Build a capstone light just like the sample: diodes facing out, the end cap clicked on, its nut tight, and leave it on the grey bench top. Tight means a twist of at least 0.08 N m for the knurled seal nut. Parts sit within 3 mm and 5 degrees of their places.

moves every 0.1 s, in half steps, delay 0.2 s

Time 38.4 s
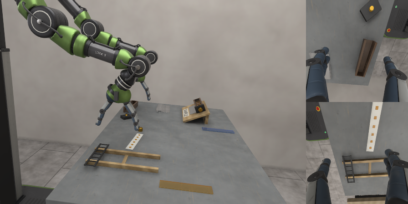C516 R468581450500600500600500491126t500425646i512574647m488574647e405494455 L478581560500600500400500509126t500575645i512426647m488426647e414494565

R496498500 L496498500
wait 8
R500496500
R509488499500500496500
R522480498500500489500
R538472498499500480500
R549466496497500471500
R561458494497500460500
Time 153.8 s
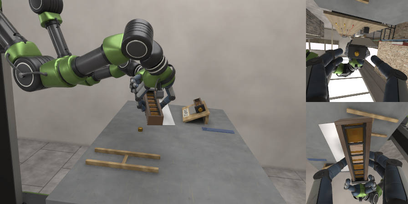C516 R499552420491587549401499484037t500474644i512529646m488529646e410532420 L495545449510523403599502511067t500543646i512458647m488458647e395552537

hold
hold
hold
hold
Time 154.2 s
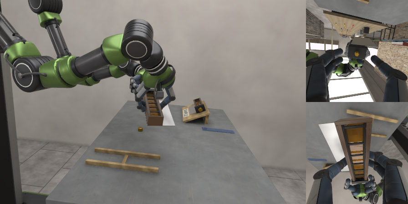C516 R499552420491587549401499484037t500474644i512529646m488529646e411532420 L495545449511523403599502511067t500543646i512458647m488458647e395552537

hold
hold
hold
L496496516497496503500t500493500i500507500m500507500
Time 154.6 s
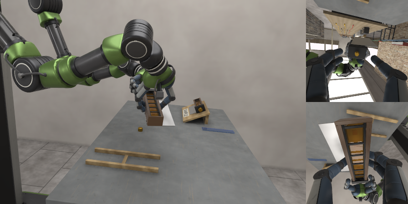C516 R499552420491587549401499485037t500474644i512529646m488529646e410532420 L495545448511523403599502511067t500543646i512458647m488458647e395552537

L491496527493490508500t500488500i500512500m500512500
L490500537487478516500t500488500i500512500m500512500
L489504539480468522500t500499500i500501500m500501500
L487508538475460529500t500491498i500507499m500507499
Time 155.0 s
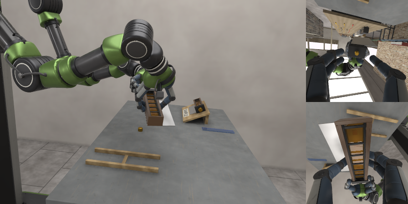C516 R499552420491587549401499484037t500474644i512529646m488529646e410532420 L495545450512522403599504513057t500537646i512464647m488463647e394553538

L488510536472454532500t500496500i500504500m500504500
L488512536469450535500t500492499i500506499m500507499
L488514534468448537500t500482494i500515496m500515496
L487516533465444540500t500496499i500504499m500504499
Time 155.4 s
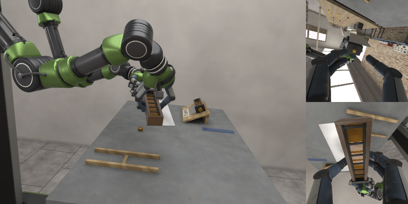C516 R499552420491587549401499484037t500474644i512529646m488529646e410532420 L494546456530513405592522532040t500528645i512471646m488471647e385556541

L488516534461440543500t500505502i500498501m500498501
L488518534457432548500
L490518535457428549500t500506502
L489518532456426551500
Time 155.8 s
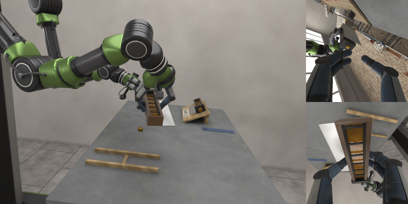C516 R499552420491587549401499484037t500474644i512529646m488529646e411532420 L492549462557506418570550552026t500521644i512478645m488478645e377559543

L491518533455426553500
L490520530455426553500
L493520529455428553500
L492520525455428553500
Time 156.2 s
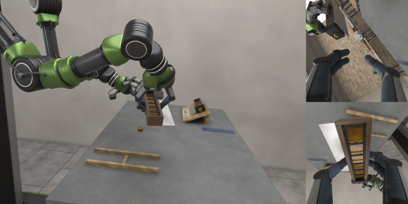C516 R499552420491587549401499484037t500474644i512529646m488529646e411532420 L492552468581508443532576557036t500527646i512474646m488475647e375559541

L494520526455428553500
L494520526455426553500
L496522526457428554500
L498522527455428553500
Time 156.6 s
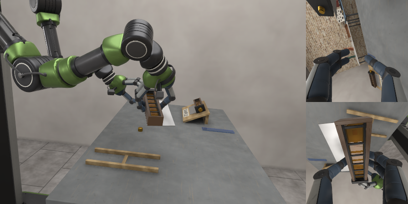C516 R499552420491587549401499484037t500474644i512529646m488529646e411532420 L491557473594525477484592537036t500527646i512474646m488474647e382556533

L498522527454428555500
L497522529454428555500
L497524529454428555500
L499526530455428553500
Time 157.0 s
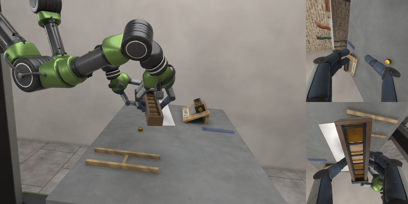C516 R499552420491587549401499485037t500474644i512529646m488529646e411532420 L490562478582556509445583492036t500527646i512474646m488474647e393550526

L501530530455426553500
L501532530455428553500
L500534532455428553500
L499538530456430551500
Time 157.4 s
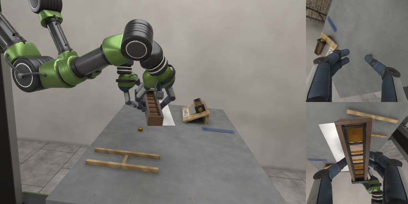C516 R499552420491587549401499485037t500474644i512529646m488529646e410532420 L490568483553582520436555446036t500527646i512474646m488474647e404544525

L499542530458434550500
L498544527464442542500
L499546523470452533500
L497546518481470520500
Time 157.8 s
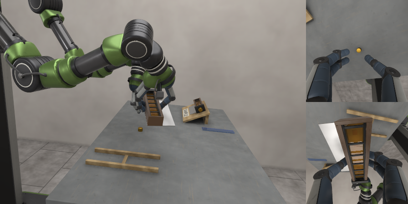C516 R499552420491587549401499485037t500474644i512529646m488529646e410532420 L489575488517598512455518413036t500527646i512474646m488474647e412541530

L497544512
L497528507
hold
L497502503
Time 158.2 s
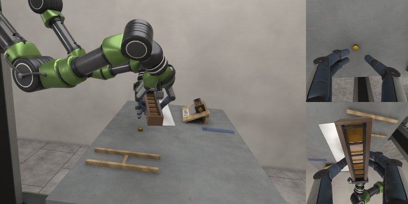C516 R499552420491587549401499485037t500474644i512529646m488529646e410532420 L489583490500600500474500403036t500527646i512474646m488474647e413542535

hold
hold
L497512503
L499530504
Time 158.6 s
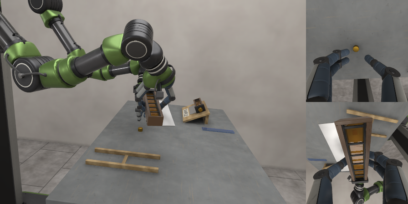C516 R499552420491587549401499485037t500474644i512529646m488529646e410532420 L489585491500600500474500403036t500527646i512474646m488474647e412542536

L498548506
L497554507
L496554505
L496546505
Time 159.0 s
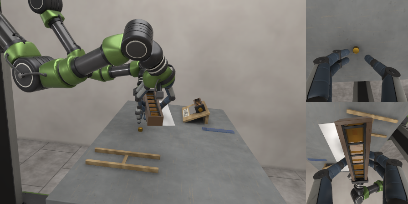C516 R499552420491587549401499484037t500474644i512529646m488529646e410532420 L489589491500600500474500403036t500527646i512474646m488474647e412543536

L497536503
L497524503
L497514501
hold
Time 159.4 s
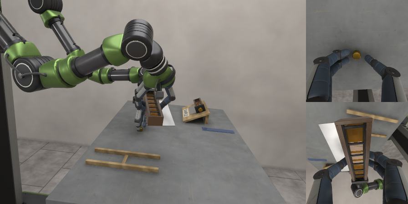C516 R499552420491587549401499485037t500474644i512529646m488529646e410532420 L489598491500600500474500404036t500527646i512474646m488474647e411543536

hold
hold
Lt500492500i500508500m500508500
Lt500488500i500511500m500512500
Lt500488500i500512500m500512500
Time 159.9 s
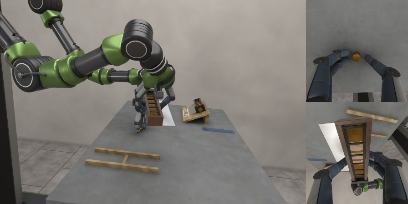C516 R499552420491587549401499484037t500474644i512529646m488529646e410532420 L489600491500600500474500404035t500527645i512474646m488474647e411543536

Lt500494498i500505499m500505499
Lt500483492i500513495m500513494
Lt500475487i500519492m500520491
L497494503t500475487i500520491m500520491
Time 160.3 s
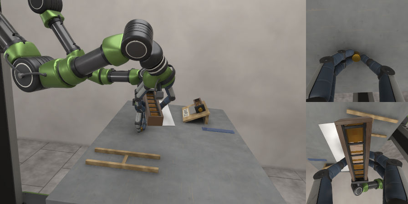C516 R499552420491587549401499485037t500474644i512529646m488529646e410532420 L489600491500600500474500404015t500517646i512484647m488485647e411543536

L497490503i500521491m500521491
L497482501t500477488i500521490m500522490
L497476501
L497468501
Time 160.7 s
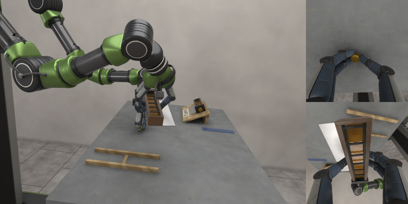C516 R499552420491587549401499484037t500474644i512529646m488529646e410532420 L489600492500600500474500404009t500512643i512486646m488486646e411543536

L499462502
L498450499
L500434496
L501416487490492504500
